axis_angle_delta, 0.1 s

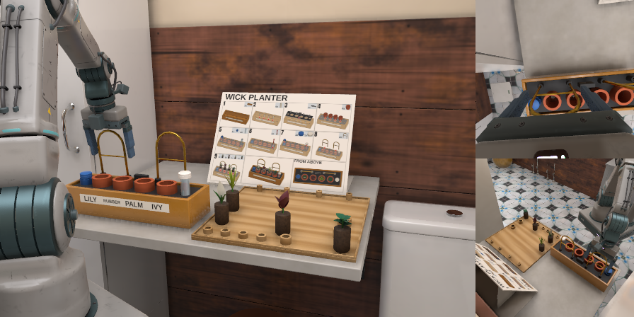R 448 380 149, 17 6 -98, 36 -93 0, 104. Camera -190 -641 427, 72 65 -25, 67 -75 -2

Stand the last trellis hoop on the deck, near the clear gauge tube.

position: 0.0 0.0 0.0; gripper: 6.4
